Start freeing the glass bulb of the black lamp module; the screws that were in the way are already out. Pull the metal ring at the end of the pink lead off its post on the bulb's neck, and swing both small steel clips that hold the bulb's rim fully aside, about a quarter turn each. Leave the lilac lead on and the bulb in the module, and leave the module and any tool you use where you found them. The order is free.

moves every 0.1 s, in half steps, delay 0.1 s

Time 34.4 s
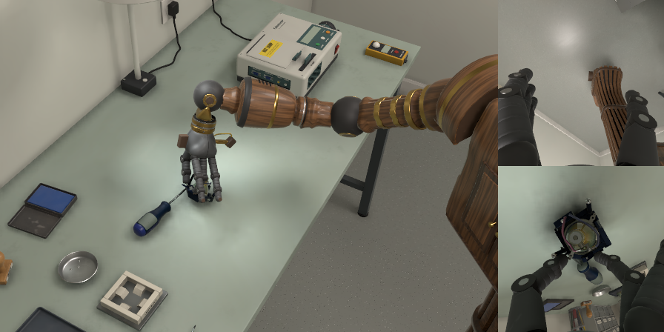C545 R469790525481591464549477416037t500472645i523603629m500526647r477603629e565747543 L575723323500600500471500596126t500576645i523426647m500426647r477426647e651625323

Rt500504499i500495504m500494498r500495504
Ri500494505r500494505
Rt500505499i500494505m500494499r500494505
Ri500494505r500494505
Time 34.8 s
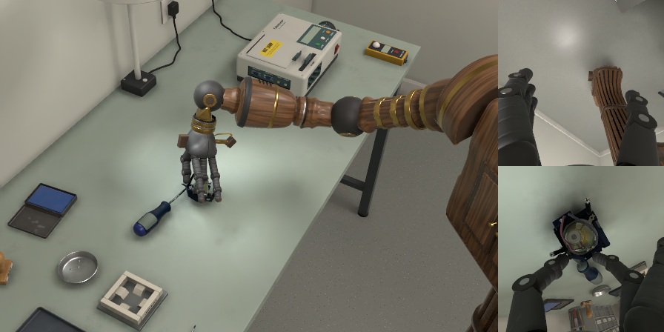C545 R469790525481591464549477416032t500474644i523599632m500524646r477599632e565747543 L575723323500600500471500596126t500576645i523426647m500426647r477426647e651625323

Rt500502500i500494505m500497500r500494505
Rm500496499r500495504
Ri500499501r500498501
Rt500502500i500502498r500501499
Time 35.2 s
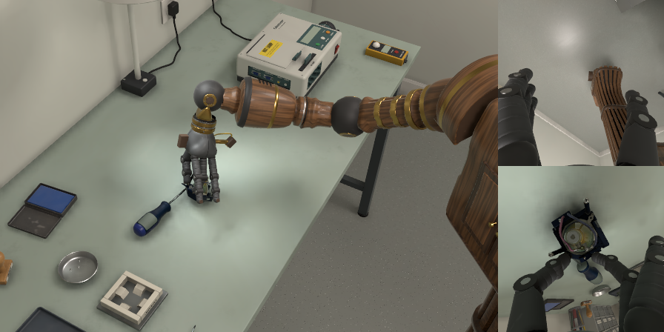C545 R469790525481591464549477416030t500476644i523593637m500523646r477592638e565747543 L575723323500600500471500596126t500576645i523426647m500426647r477426647e651625323

hold
Rr500499500
hold
hold
